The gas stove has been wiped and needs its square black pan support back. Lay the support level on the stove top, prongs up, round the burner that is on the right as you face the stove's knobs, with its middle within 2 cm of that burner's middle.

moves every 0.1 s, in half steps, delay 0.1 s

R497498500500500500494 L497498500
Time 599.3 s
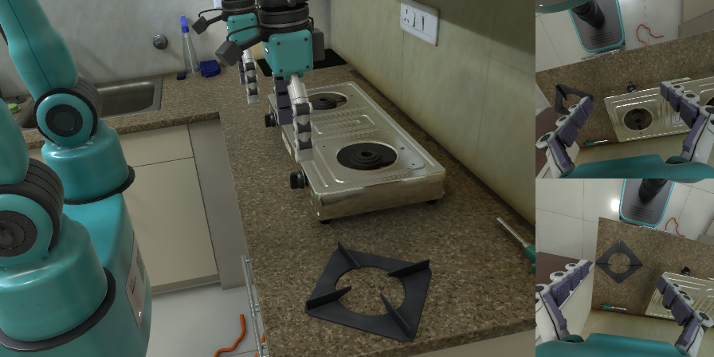C530 R500580402500600500483500599116e401492371 L480588479500600500483500599116e381493458

R499506498 L493498508
R503522498500498500478 L488498520
R510548497500496500500 L478496543
R516576498500494500479 L468496566
R520602497500490500500 L462496584
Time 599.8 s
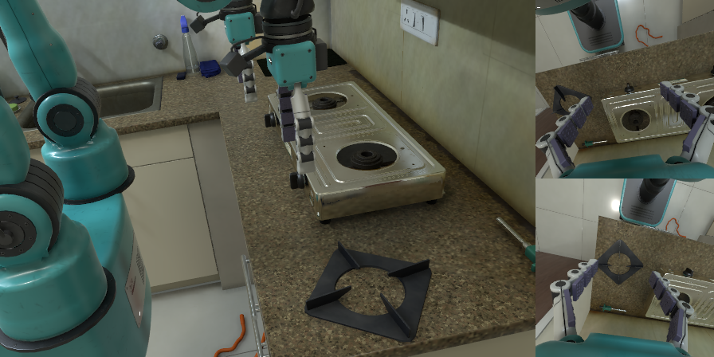C530 R501587402500600500481500598083e405492372 L477588485500600500483500599116e380493457

R523620494500490500467 L461498595
R528632493500488500500 L464498587
R528636493500486500477 L472498571
R528638493499486498500 L482498548
R527636492500488497500
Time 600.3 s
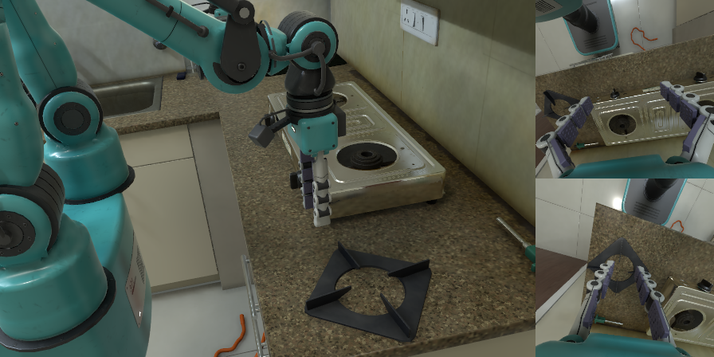C530 R507614401499600500473500596040e426494378 L471588501500600499483501599116e381493455

R525632493500490497500
R522622493500492500500
R518602494500492500500
R512578496
R506550498500496500500
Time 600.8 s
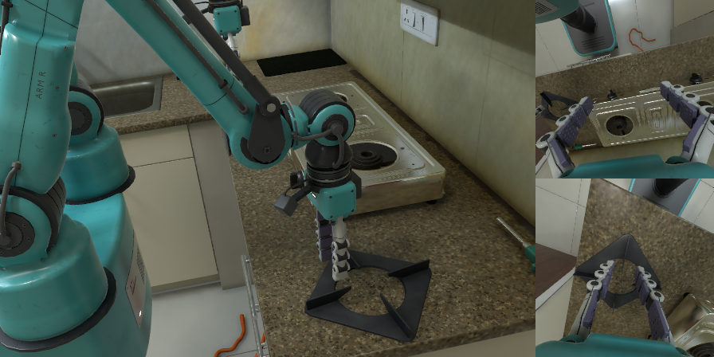C530 R512638400500600500467500594040e449502384 L471588502500600500483500599116e382493455

hold
hold
hold
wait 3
R499496498 L496496498
R499494498 L496494498
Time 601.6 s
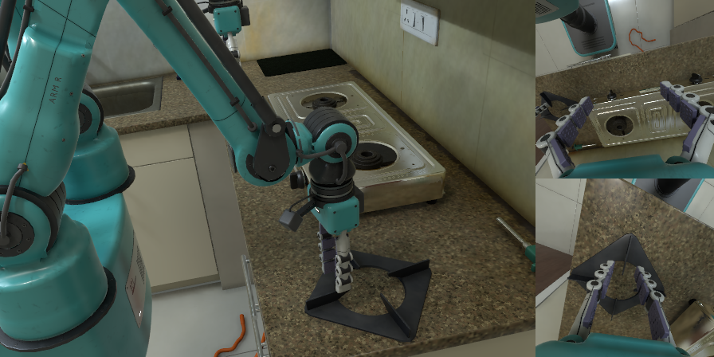C530 R513642400500600500466500594040e452504384 L471588502500600500483500599116e382493455

hold
hold
hold
R497498500
R497510500
R497524500
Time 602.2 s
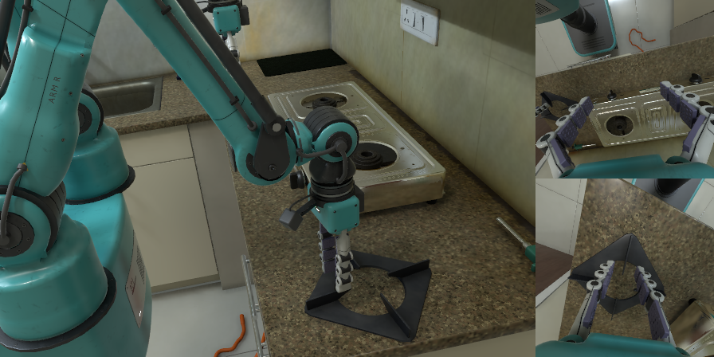C530 R513641400500600500466500594040e452504384 L471587502500600500483500599116e381493455

R500538500
R500546500
R500546500
R497540500
R497526500
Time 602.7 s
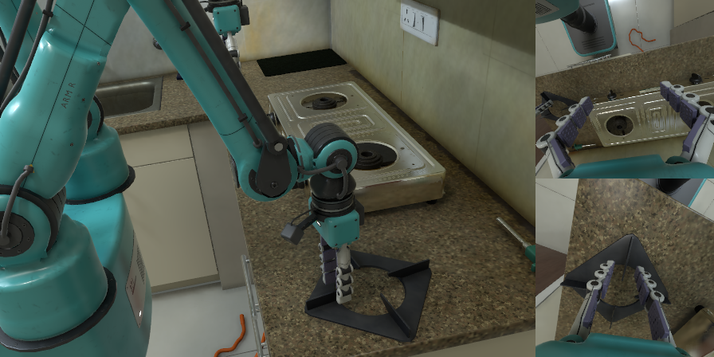C530 R513650400500600500466500594040e460510386 L471587502500600500483500599116e381493455

hold
hold
hold
hold
R499498498500500500460
hold
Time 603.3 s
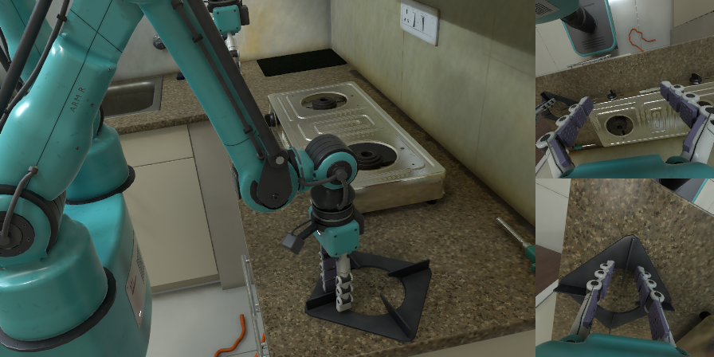C530 R513652400500600500466500594040e461511387 L471587502500600500483500599116e381493455

hold
hold
hold
hold
hold
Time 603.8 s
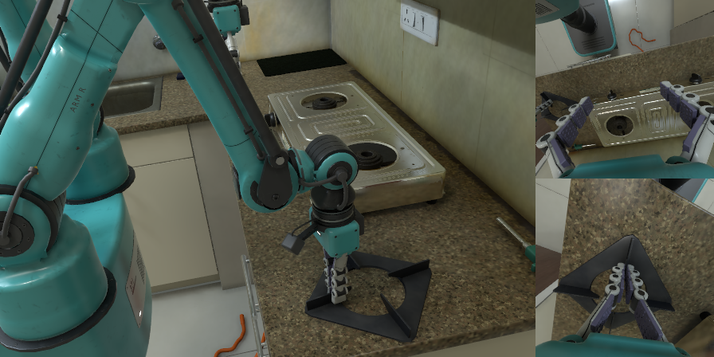C530 R513653400500600500466500594002e461511387 L471587502500600500483500599116e381493455

hold
R500490500
R500478500
R498456501
R498432504
R499408511
R502392522502496499500
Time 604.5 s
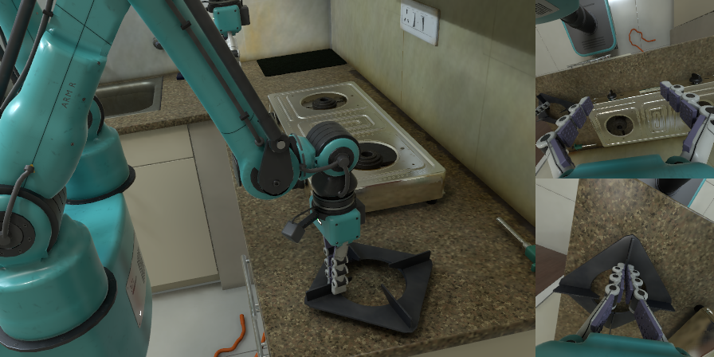C530 R513644401499600500466500594002e454506385 L471587502500600500483500599116e381493455

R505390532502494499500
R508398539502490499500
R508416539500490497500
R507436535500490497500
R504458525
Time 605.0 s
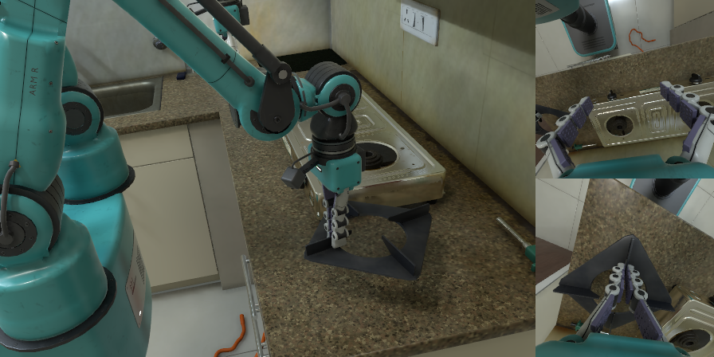C530 R514625408500600500461500592002e440498384 L471587502500600500483500599116e381493455

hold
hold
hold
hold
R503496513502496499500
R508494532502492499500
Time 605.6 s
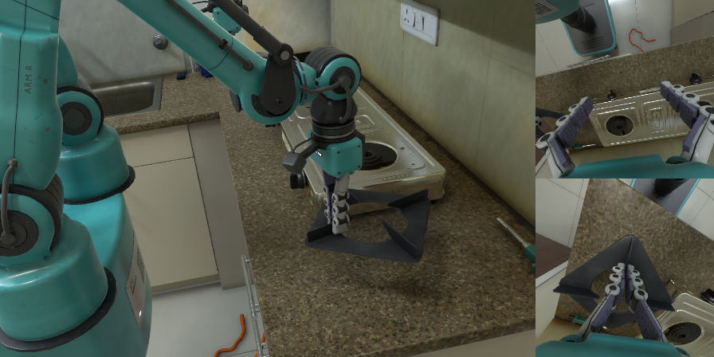C530 R515622410500600500459500591002e439498384 L471587502500600500483500599116e381493455

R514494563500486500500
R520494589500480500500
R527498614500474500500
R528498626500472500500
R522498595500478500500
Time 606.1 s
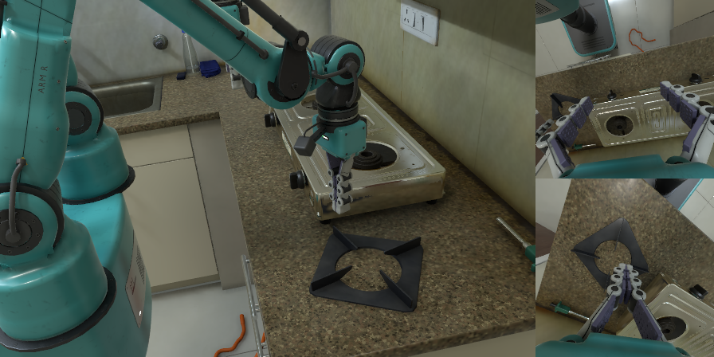C530 R520622428500600500447500585000e444501391 L471587502500600500483500599116e381493455

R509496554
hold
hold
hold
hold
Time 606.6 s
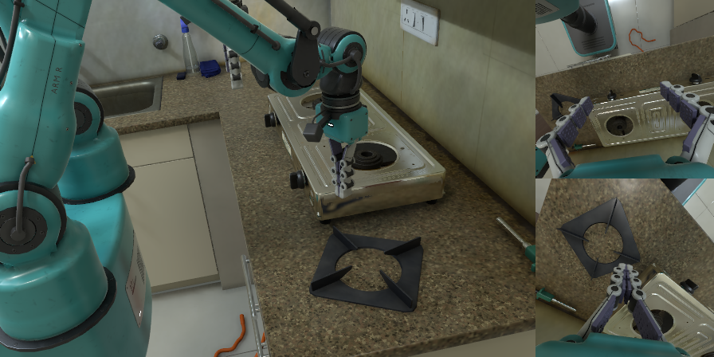C530 R521622435500600500442500582000e445503394 L471587502500600500483500599116e381493454

R497504490500502500510
R493510478500504500521
R488522459500508500500
R482534442500512500540
R479550425500516500500
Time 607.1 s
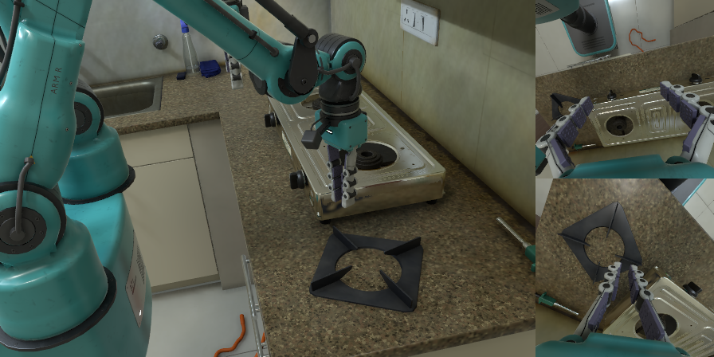C530 R520625430500600500445500584040e446503392 L471587502500600500483500599116e381493455

R475560417500520500500
R478564421500518500500
R479560432500514500500
R485550448500510500500
R488538466500508500500
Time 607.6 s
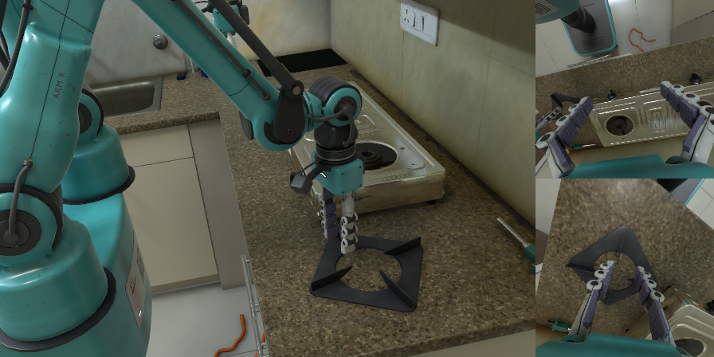C530 R516638415500600500455500589040e451505390 L471587502500600500483500599116e381493455

R492522481
hold
hold
hold
hold
R499510498
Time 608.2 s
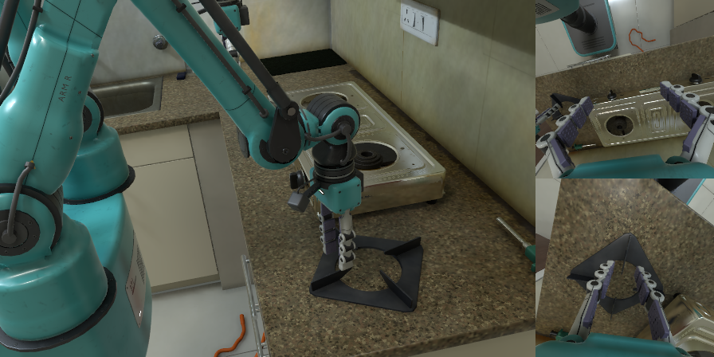C530 R515641413500600500457500590040e453506390 L471587502500600500483500599116e381493455

R499524496
R498540494
R498548494500502500500
R499548496
R498540497
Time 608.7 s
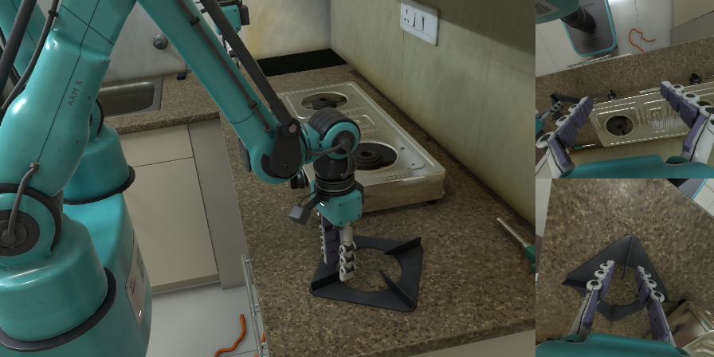C530 R515649412500600500458500591040e459511392 L471587502500600500483500599116e381493455

R499526498
hold
hold
hold
hold
R499498498500500500460
